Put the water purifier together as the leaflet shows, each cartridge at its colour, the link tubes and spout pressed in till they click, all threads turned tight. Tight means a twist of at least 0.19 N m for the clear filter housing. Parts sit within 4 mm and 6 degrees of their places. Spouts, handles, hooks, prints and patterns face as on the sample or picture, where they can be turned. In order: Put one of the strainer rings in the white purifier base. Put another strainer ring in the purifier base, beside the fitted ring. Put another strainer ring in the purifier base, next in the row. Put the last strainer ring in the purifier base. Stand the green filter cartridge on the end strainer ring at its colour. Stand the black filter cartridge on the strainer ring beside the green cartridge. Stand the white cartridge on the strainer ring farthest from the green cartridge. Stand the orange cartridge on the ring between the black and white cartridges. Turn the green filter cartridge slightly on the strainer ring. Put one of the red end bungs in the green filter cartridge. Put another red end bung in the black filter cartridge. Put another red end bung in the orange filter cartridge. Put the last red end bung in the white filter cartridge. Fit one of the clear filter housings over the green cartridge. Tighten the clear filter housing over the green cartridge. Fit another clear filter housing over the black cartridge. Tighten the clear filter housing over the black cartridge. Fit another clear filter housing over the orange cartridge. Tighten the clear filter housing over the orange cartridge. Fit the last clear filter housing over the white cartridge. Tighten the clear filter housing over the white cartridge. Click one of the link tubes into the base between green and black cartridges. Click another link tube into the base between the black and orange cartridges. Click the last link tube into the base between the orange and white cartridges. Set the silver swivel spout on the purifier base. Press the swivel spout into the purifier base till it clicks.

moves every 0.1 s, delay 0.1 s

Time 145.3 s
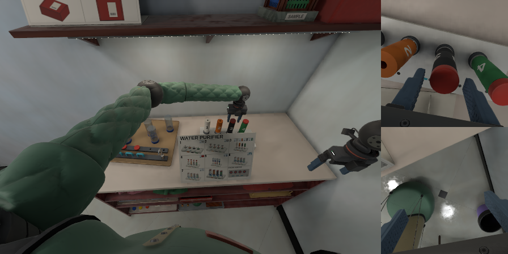C548 R632629307500600500599500488110e689558196 L570663410500600500600500493055e452581369 E507547

hold
hold
L495485498e504493501
L489473496e494487503
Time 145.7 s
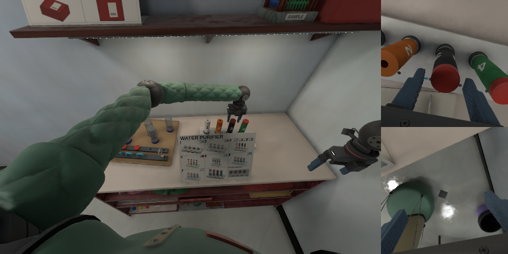C548 R632629307500600500599500488110e689558196 L569661410500600500600500493055e451580370 E507547

L473471491e478487505
L458479485e462492504
L449488483e456495502
L448497483
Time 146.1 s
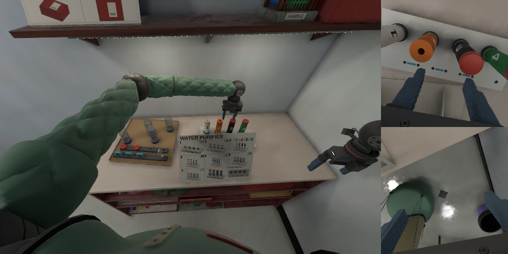C548 R632628307500600500599500488110e689558196 L554652405500600500600500493055e433574372 E507547

L447502483
L448505482
L447505483e455501493
L448504484e458498492
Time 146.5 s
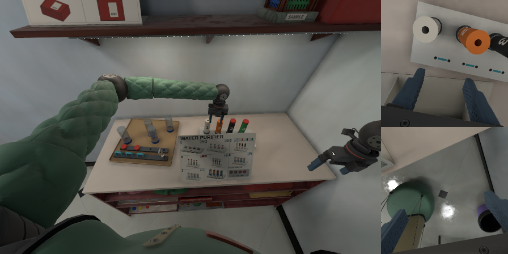C548 R632629307500600500599500488110e690558196 L532654398500600500600500493055e411574369 E507547

L447504484
L446505484
L445505486
L446504487e458499484
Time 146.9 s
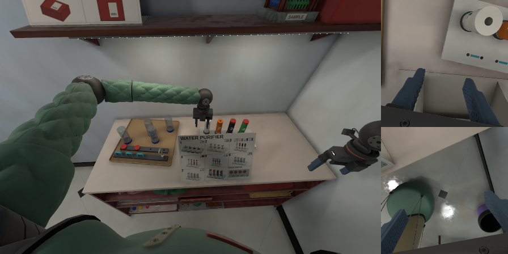C548 R632629307500600500599500488110e690558196 L510657392500600500600500493055e389574363 E507547

L447505487e459496483
L448505488
L447504489
L447504490
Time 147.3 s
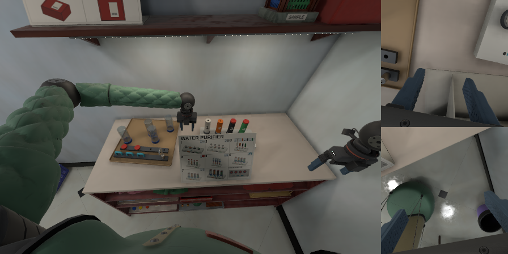C548 R633629308500600500599500488110e690558196 L487659387500600500600500493055e369573353 E507547

L446505491e461497475
L444505491e461495473
L446504492e463496472
L447505493e466496472
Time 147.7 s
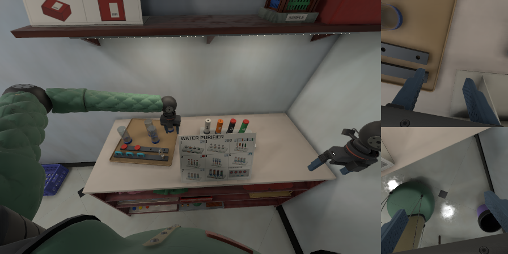C548 R633629308500600500599500488110e691558196 L465662384500600500600500493055e351571341 E507547

L446505495e468496471
L446504496e468496469
L446505497e471497469
L445507498e473497469
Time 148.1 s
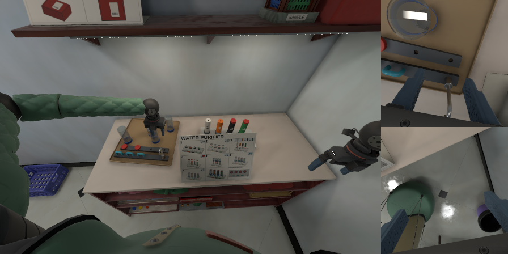C548 R633629308500600500599500488110e691558196 L442664383500600500600500493055e336569326 E507547

L447510498e475496470
L448513498e479499472
L449519498e482501474
L453526498e486502479
